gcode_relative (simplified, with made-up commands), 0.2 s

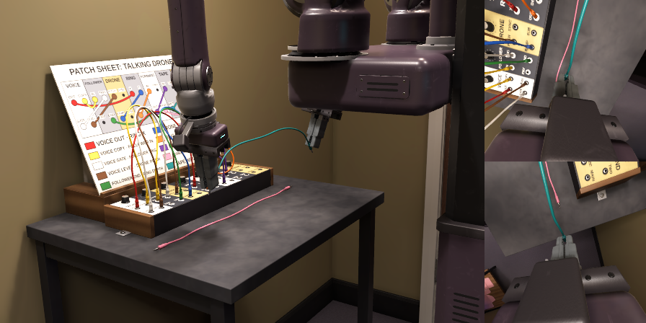R 361 -307 104, 14 30 -94, 98 -14 10, 6. L 359 118 104, 8 -25 -96, -99 -11 -5, 6. Base. Camera -351 953 409, 58 -78 -24, -80 -59 -3

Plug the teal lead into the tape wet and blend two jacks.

T1 G91 G1 X4.7 Y-10.3 Z0.6 A5.0 B-3.3 C-5.9 S0.3
T2 G91 G1 X6.0 Y-19.2 Z2.3 A-4.7 B-3.3 C5.1 S0.0
